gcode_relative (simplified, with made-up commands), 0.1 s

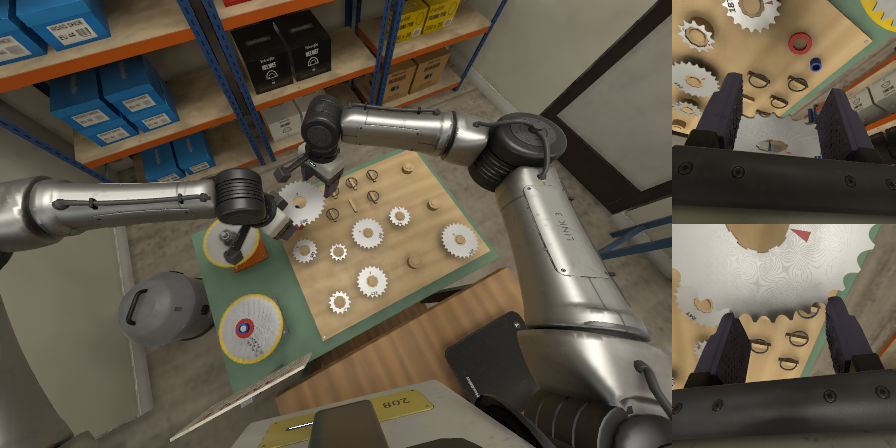R 521 -28 194, -10 13 -99, 79 62 0, 63. L 430 86 192, 11 -13 -99, 78 62 1, 62. Base. Camera 215 -11 686, 35 -7 -93, -19 -98 0

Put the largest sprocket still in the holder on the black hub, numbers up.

T1 G91 G1 X-0.4 Y8.9 Z-0.4 A0.1 B0.1 C0.4 S62.4
T2 G91 G1 X-1.9 Y7.8 Z-0.7 A0.0 B0.0 C0.8 S61.5
